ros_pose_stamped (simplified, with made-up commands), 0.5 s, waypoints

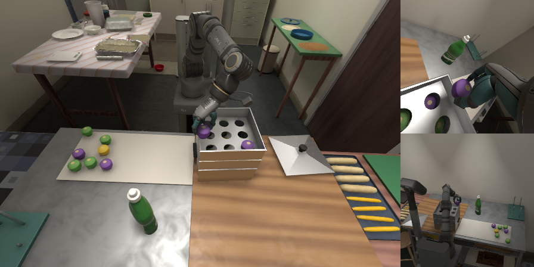R 545 57 1132, 0 0 -100, 49 -87 0, 27, tips 13 11 104, 12 65 105, 5 37 54. Base. Camera 959 38 1554, -69 2 -73, -2 100 4
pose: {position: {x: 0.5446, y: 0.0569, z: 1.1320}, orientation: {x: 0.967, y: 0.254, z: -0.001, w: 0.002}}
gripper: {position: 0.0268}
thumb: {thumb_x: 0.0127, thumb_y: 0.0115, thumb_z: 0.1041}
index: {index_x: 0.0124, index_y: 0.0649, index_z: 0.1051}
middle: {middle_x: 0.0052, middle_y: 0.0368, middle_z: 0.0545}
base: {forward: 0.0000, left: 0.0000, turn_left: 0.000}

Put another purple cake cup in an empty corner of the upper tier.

pose: {position: {x: 0.5499, y: 0.0930, z: 1.0880}, orientation: {x: 0.966, y: 0.258, z: -0.001, w: -0.002}}
gripper: {position: 0.0120}
thumb: {thumb_x: 0.0130, thumb_y: 0.0191, thumb_z: 0.1034}
index: {index_x: 0.0128, index_y: 0.0575, index_z: 0.1045}
middle: {middle_x: 0.0052, middle_y: 0.0368, middle_z: 0.0544}
base: {forward: 0.0000, left: -0.0002, turn_left: 0.000}
